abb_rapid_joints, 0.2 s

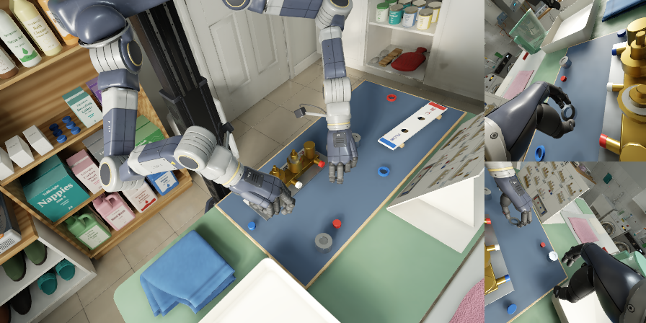R joints 46 48 -62 93 51 -76 -9, 542 -170 189, 0 0 -100, 82 57 0, 52, tips 15 13 124, 24 80 125, 6 80 126, -10 40 66, -21 39 60. L joints 39 65 -105 80 67 -35 -1, 534 82 64, 1 0 -100, -67 74 -1, 30, tips 15 -24 124, 25 -69 126, 6 -69 125, -10 -40 59, -21 -40 54. Torso joints 706. Base. Camera 894 -388 780, -62 33 -71, 64 74 -22
T_ROB_R: MoveAbsJ [46.3,48.0,-61.6,92.8,50.7,-76.0,-8.5], vmax, fine, tool0;
T_ROB_R: g_MoveTo 51.9;
T_ROB_R: Set_thumb [15.3,13.4,124.2];
T_ROB_R: Set_index [23.7,80.2,125.4];
T_ROB_R: Set_middle [6.4,80.4,125.7];
T_ROB_R: Set_ring [-9.7,40.4,66.3];
T_ROB_R: Set_little [-21.4,38.7,59.6];
T_ROB_L: MoveAbsJ [39.3,65.2,-104.6,79.5,67.0,-35.0,-0.7], vmax, fine, tool0;
T_ROB_L: g_MoveTo 30.0;
T_ROB_L: Set_thumb [14.9,-23.8,124.0];
T_ROB_L: Set_index [24.7,-68.6,125.6];
T_ROB_L: Set_middle [6.4,-68.9,125.3];
T_ROB_L: Set_ring [-9.7,-40.5,59.5];
T_ROB_L: Set_little [-21.0,-40.0,54.1];
Set_torso [706.0];
Set_base [0.0,0.0,0.0];

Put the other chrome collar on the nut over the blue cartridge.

T_ROB_R: MoveAbsJ [46.3,48.0,-61.6,92.7,50.8,-76.0,-8.6], vmax, fine, tool0;
T_ROB_R: g_MoveTo 52.1;
T_ROB_R: Set_thumb [15.5,12.9,124.6];
T_ROB_R: Set_index [23.7,80.0,125.4];
T_ROB_R: Set_middle [6.3,80.2,125.6];
T_ROB_R: Set_ring [-9.7,40.5,65.9];
T_ROB_R: Set_little [-21.2,38.7,59.6];
T_ROB_L: MoveAbsJ [38.9,66.2,-103.5,88.2,59.5,-40.1,10.4], vmax, fine, tool0;
T_ROB_L: g_MoveTo 15.0;
T_ROB_L: Set_thumb [16.9,-41.1,119.4];
T_ROB_L: Set_index [23.1,-58.5,123.3];
T_ROB_L: Set_middle [6.3,-60.9,122.3];
T_ROB_L: Set_ring [-9.7,-41.5,56.5];
T_ROB_L: Set_little [-21.0,-40.0,52.1];
